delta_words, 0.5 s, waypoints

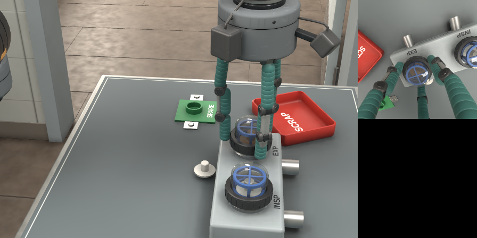R 94 433 634, 0 100 0, 25 0 -97, 58. Camera 505, -1 54 84, 100 2 0

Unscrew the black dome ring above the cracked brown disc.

R ccw 24 close 9
